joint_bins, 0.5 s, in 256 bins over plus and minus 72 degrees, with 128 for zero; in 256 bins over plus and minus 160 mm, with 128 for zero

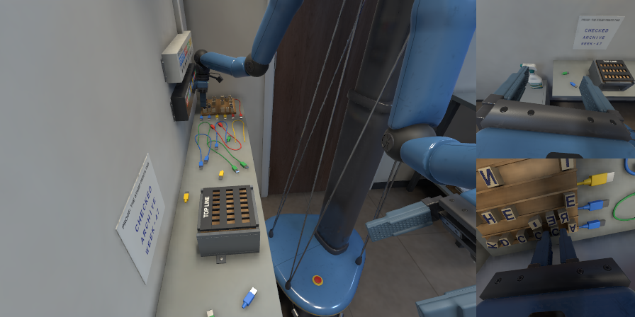R joints 65 19 74 7 -93 -43, 307 -636 48, 11 4 -99, 35 93 7, 18. L joints 67 2 119 67 -101 109, 402 455 292, 84 -33 -42, -43 -89 -16, 94. Torso joints 803. Base. Camera 620 515 552, -32 -74 -59, -91 42 -3

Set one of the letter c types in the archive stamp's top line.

128 128 125 128 131 127 27 128 128 128 128 128 128 255 128 128 128 128
